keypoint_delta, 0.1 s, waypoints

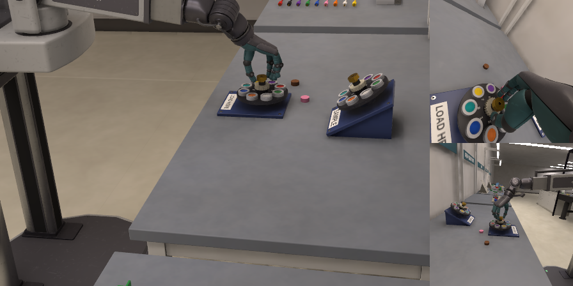R 82 739 1857, -1 100 -1, 91 1 42, 35, tips 14 22 122, 21 72 123, 4 72 123, -13 73 119, -28 75 108. Base. Camera 831, -3 45 89, 100 7 0

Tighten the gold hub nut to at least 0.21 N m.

R499500498499501497503500509t500499500i500500500m500499500l500500500 B500500500
